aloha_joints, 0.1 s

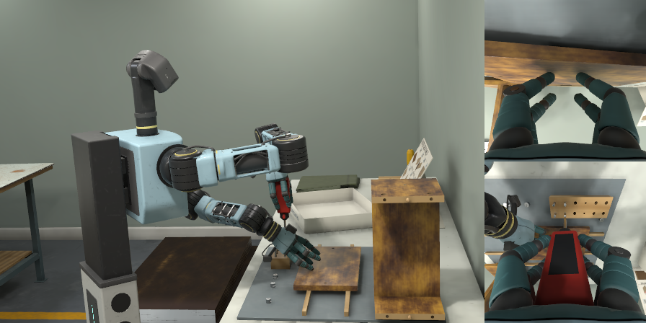R joints 95 25 -91 102 85 -95 24, 459 -64 214, 14 -11 -98, 62 78 0, 35, tips 18 -27 129, 19 24 129, -19 25 130, -19 -25 130. L joints 40 -6 -80 81 -3 -61 -32, 462 -209 66, 66 -43 -62, 54 84 0, 29, tips 19 23 131, 19 -23 131, -19 -22 131, -19 22 131. Torso joints 718. Base. Camera -614 -1853 770, 45 87 -20, 88 -47 -6
[0.699, -0.098, -1.395, 1.421, -0.055, -1.065, -0.566, 0.26, 0.019, 0.023, 0.131, 0.019, -0.023, 0.131, -0.019, -0.022, 0.131, -0.019, 0.022, 0.131, 1.651, 0.445, -1.584, 1.778, 1.482, -1.650, 0.425, 0.31, 0.018, -0.027, 0.129, 0.019, 0.024, 0.129, -0.019, 0.025, 0.130, -0.019, -0.025, 0.130, 0.718, 0.000, 0.000, 0.000]

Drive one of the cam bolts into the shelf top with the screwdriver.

[0.695, -0.101, -1.399, 1.397, -0.054, -1.053, -0.562, 0.32, 0.020, 0.024, 0.131, 0.019, -0.028, 0.133, -0.019, -0.022, 0.131, -0.019, 0.022, 0.131, 1.647, 0.442, -1.586, 1.770, 1.480, -1.647, 0.420, 0.18, 0.018, 0.003, 0.117, 0.023, -0.021, 0.098, -0.014, -0.019, 0.104, -0.015, 0.020, 0.099, 0.718, 0.000, 0.000, 0.000]
